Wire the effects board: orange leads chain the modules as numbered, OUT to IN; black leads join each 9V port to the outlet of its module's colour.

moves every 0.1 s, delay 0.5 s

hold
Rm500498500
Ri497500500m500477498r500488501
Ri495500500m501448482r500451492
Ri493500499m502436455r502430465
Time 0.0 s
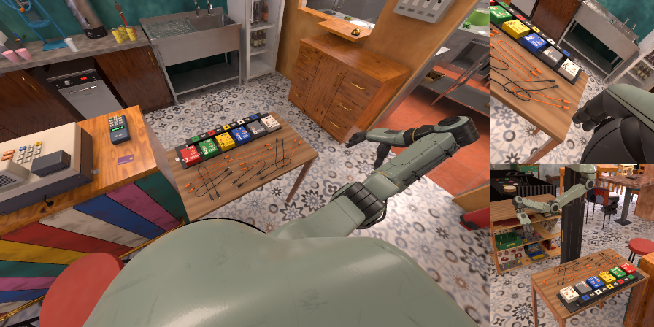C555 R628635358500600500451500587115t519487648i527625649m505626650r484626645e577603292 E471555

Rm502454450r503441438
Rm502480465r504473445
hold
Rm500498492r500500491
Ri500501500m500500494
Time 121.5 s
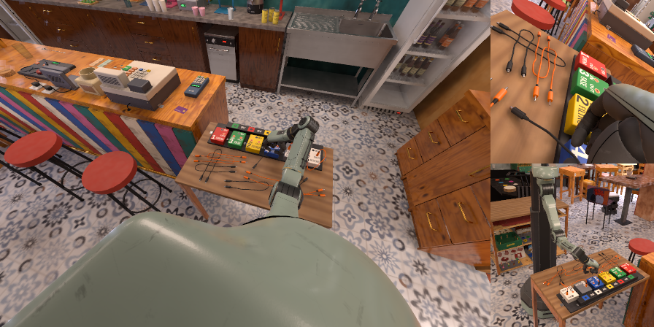C557 R540682392497600495413500550007t522538629i524575630m508552590r487549580e538637305 E538557

R477515489499502501500
R483514491499501501500
R489513494499501501500
R495512497
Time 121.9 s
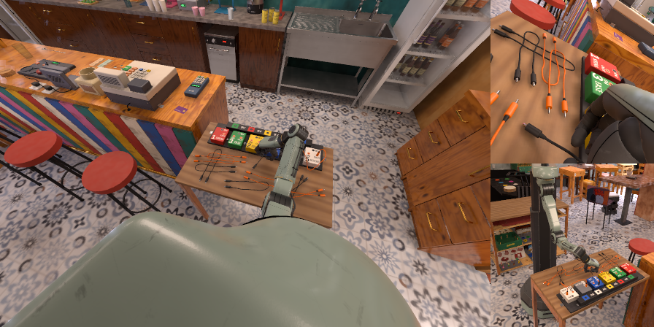C557 R529689386496600493415500552007t522538629i524575630m508552590r487549580e531644299 E538557

R499511499
R500507500
R500504500
R500502500
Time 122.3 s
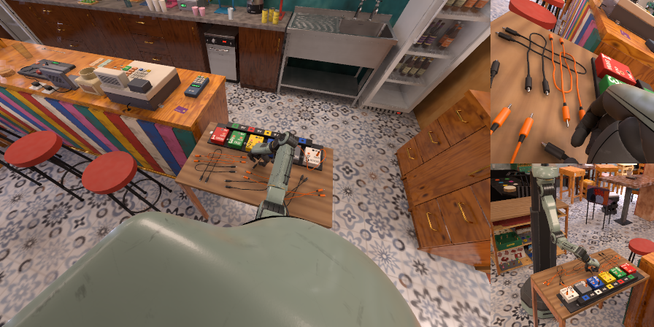C557 R519695381495599491416501555007t522538629i524575630m508552590r487549580e526649293 E538557

hold
hold
Rt500503500i500498500
Rt500506500i501495500
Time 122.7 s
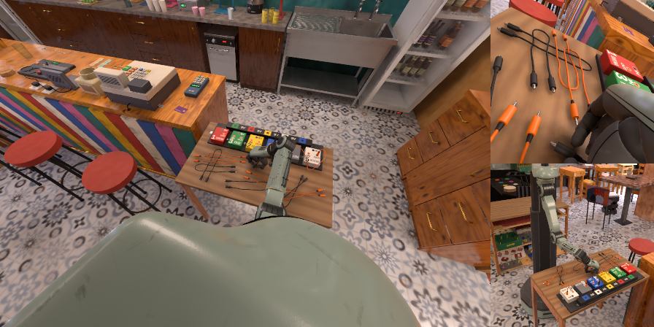C557 R518700381494599490417500555007t522538629i524575630m508552590r487549580e525649291 E538557

hold
Ri501495500
Rt500498500i500498500
Rt500500499i500498499m500500499r500500499
Rt500503497i500496497m500500496r500500496
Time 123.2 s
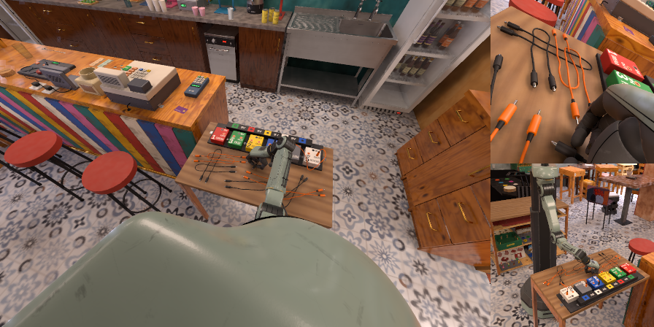C557 R518700381494599490417500555005t522539629i524574631m508552590r487549580e525649291 E538557

Rt501506497i501494497
Rm500500496r500500496
Rt501506498i501494498m500500496r500500497
Rm500500496r500500497
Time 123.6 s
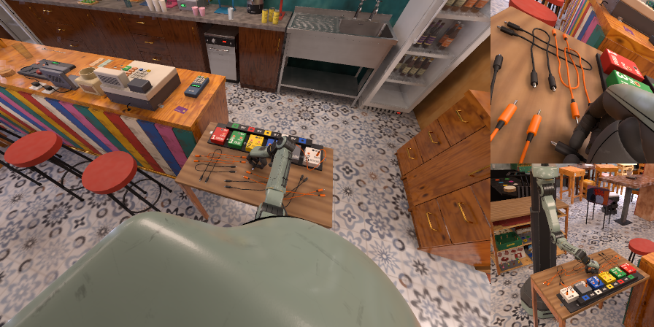C557 R518700381494599490417500555001t522541629i525570631m508552590r487549580e525649291 E538557

Rt501507498m500500496r500500497
Ri501494497m500500496r500501497
Rm500500496r500501497
R500496500
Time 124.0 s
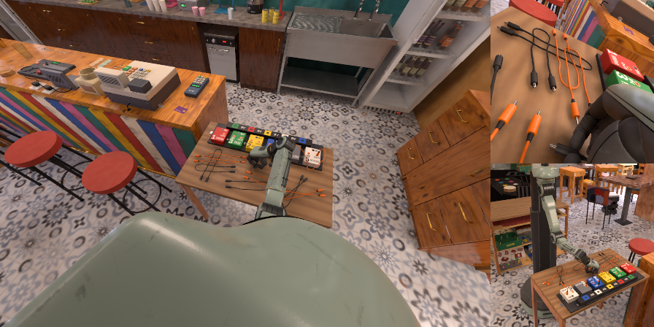C557 R518700381494599490417500555000t522543628i525568630m508552585r487549575e525649291 E538557

R501491500m500501497r500501497
R502481501501500499500
R504472502502501499500
R510464505505501498500m500501499r500501499
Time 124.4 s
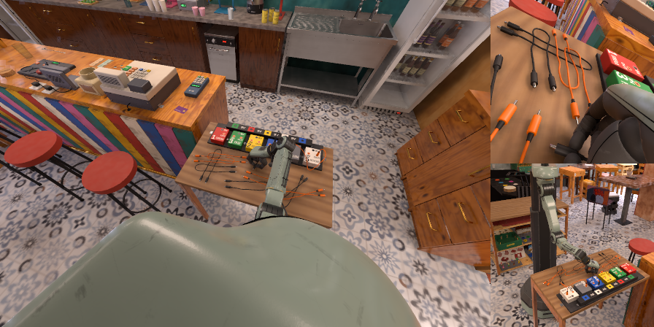C557 R518700381494599490417500555000t522543628i525568630m508552580r487549571e525649291 E538557

R518459509508502496500
R526459513511502493500
R532463516514503492500
R537467519517503491500
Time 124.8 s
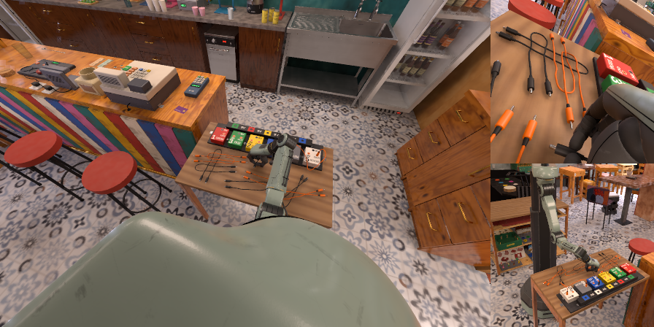C557 R518694381495600492417500556000t522543628i525568630m508553576r487550568e526649291 E538557

R540471520518503489500
R542475521518503488500
R542478522519503488500
R543482523520504487500
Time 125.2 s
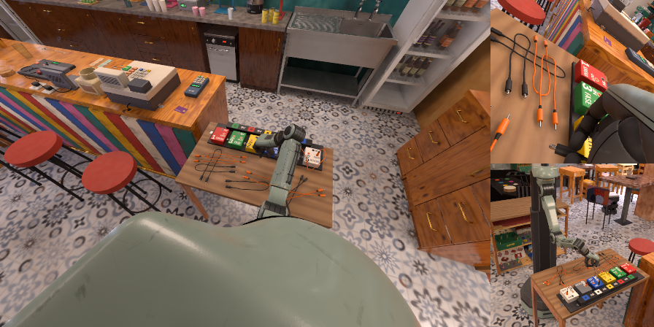C557 R528677386503600506419498558000t522543628i525568630m508554576r487551568e528648292 E538557

R545486523520504486500
R546491524520503485500
R546496525520502484500
R546502525519502484500
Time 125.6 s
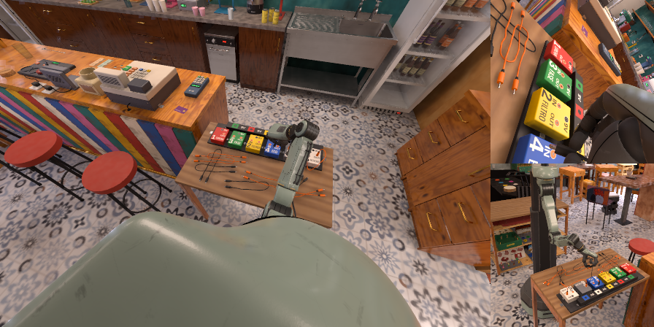C557 R547664397519593533421495561000t522543628i525568630m508554576r487551568e532648292 E538557

R545509524519502484500
R540518522517502485500
R533524518514502487500
R523524512509502491500
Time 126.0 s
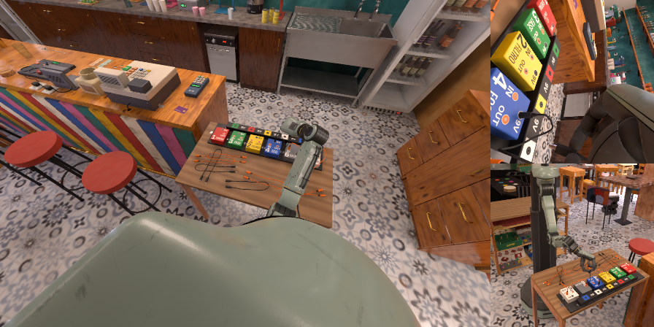C556 R567657409538573556422492563000t522543628i525568630m508554576r487551568e535648290 E538557

R514520506505501494500
R506511503
R501505501
R499501500
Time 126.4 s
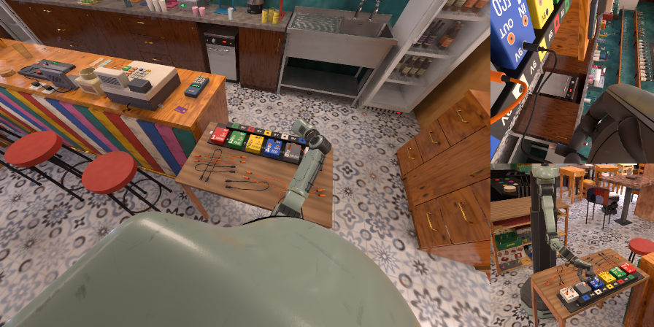C557 R587661420553547571422493563000t522543628i525568630m508554576r487551568e538648289 E538557

hold
hold
hold
R499500500
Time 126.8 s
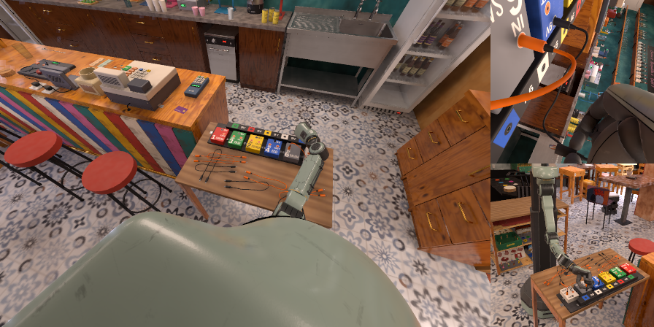C557 R593667423557537573423495563000t522543628i525568630m508554576r487551568e540647290 E538557

R499500500501500500500
R499500500
hold
hold
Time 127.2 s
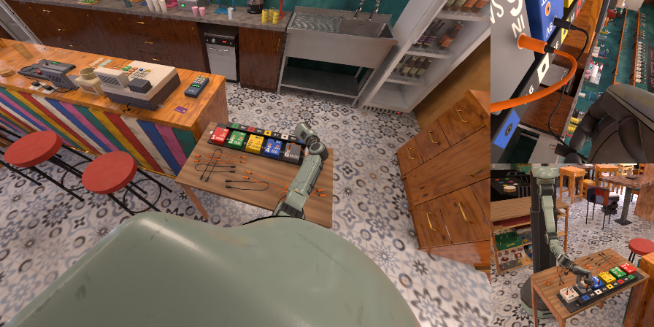C557 R592668423557538573423495563000t522543628i525568630m508554576r487551568e540647290 E538557

R500505500499500500500
R500512500
R500519500498500500500
R500523499
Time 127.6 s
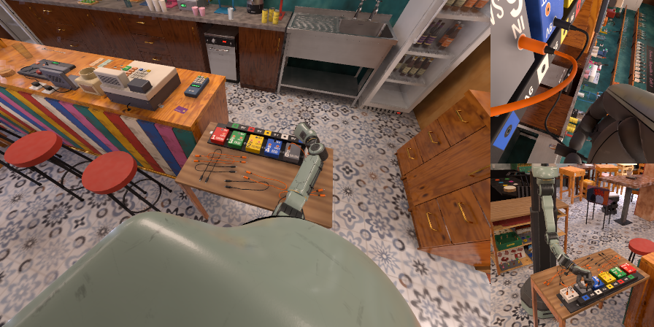C557 R592668423557537573423494563000t522543628i525568630m508554576r487551568e540647289 E538557

R500521499499500500500
R500518499
R500513500
R500510500
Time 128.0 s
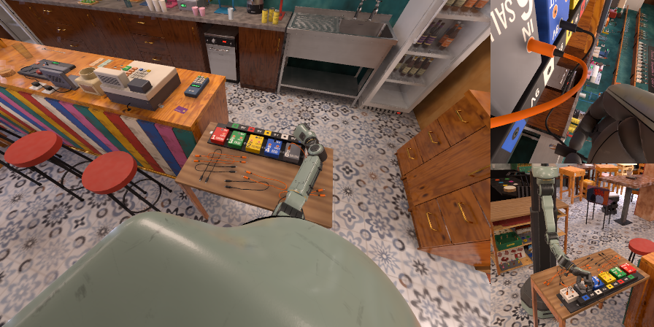C557 R592671423557538573423495563000t522543628i525568630m508554576r487551568e540647290 E538557

R500506500
R500504500
hold
R500502500
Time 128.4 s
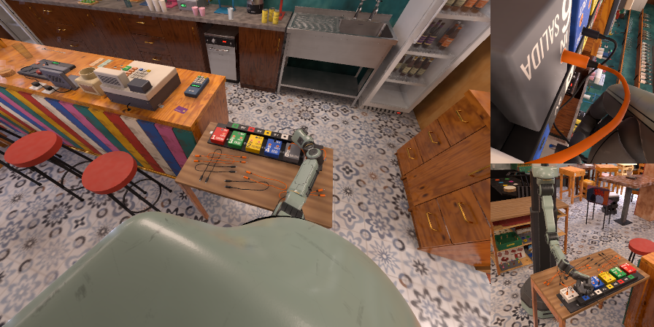C557 R592680422557539572423496563000t522543628i525568630m508554576r487551568e540646290 E538557

hold
hold
Rt503513494i502488494m500500502r500500501
Rt504521488i504481488
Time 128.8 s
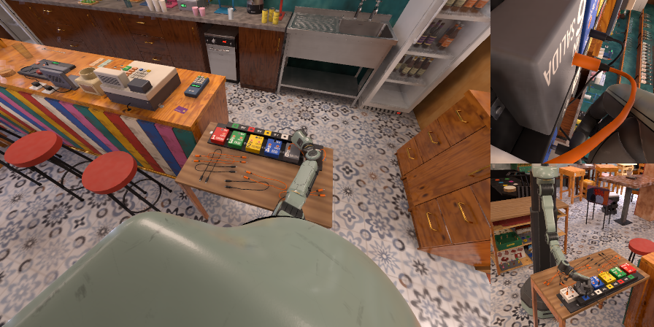C556 R592682423557539572423496563000t522544628i525568630m508554576r487551568e540646291 E538557

Rt505524485i505478485m500500501
Rt505524485i505477484m500500499
R500503500r500500499
R499504500
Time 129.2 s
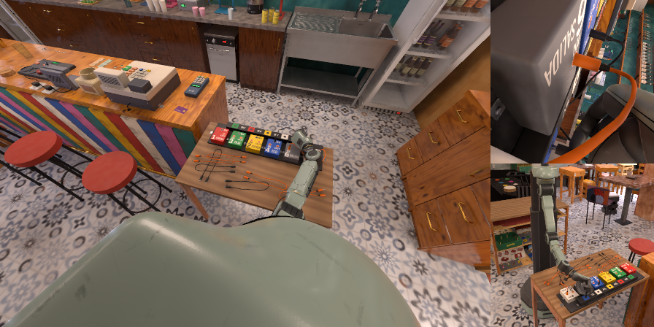C556 R592682423557539572423496563000t522544628i525568630m508554576r487551568e540646291 E538557

R500506499
R500509499
R500511499
R500513499
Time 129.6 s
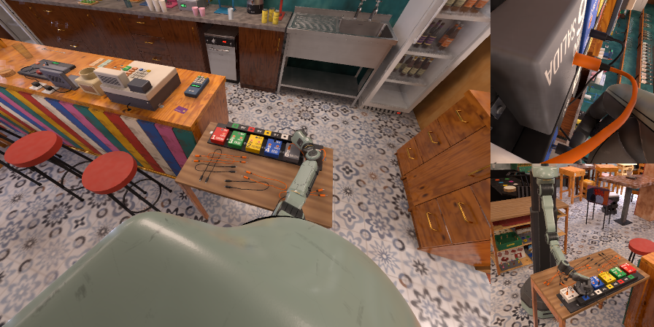C556 R592682423557539572423496563000t522544628i525568630m508554577r487551568e540646291 E538557

R500512499
R500512499
hold
hold
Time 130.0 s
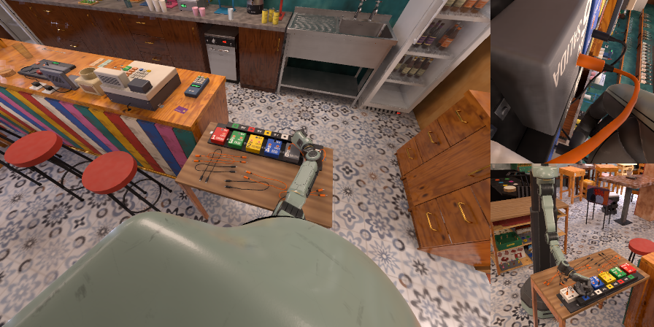C556 R592684423557539572423496563000t522545628i525568630m508554576r487551568e541646291 E538557

R500509499t504518490i504481489
R500506499t501506497i501493497
R500503499t500499500i501500500
R500501499i500501500
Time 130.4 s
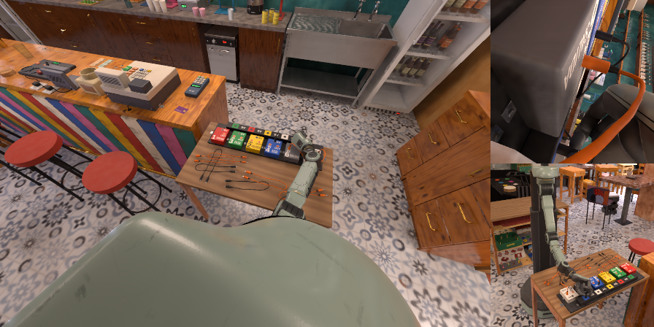C556 R593685423557538573423495563000t521545628i525568630m508554576r487551568e541646292 E538557

R501500500t501499500
Rt501499500i500501500
Rt500497500i499503500
Rt500492500i499507499m500499504r500499503
